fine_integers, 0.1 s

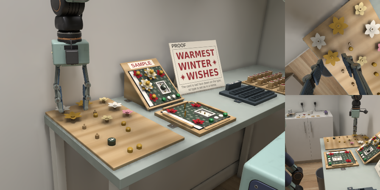R 667 36 63, -1 0 -100, -43 -90 0, 57. Base. Camera 1 422 363, 66 -67 -34, -70 -71 4
66656,3633,6303,30628,-6897,-107,5750,0,0,0

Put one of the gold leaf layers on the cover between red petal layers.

66807,3893,5703,30690,-6866,-52,5750,-3,-1,0
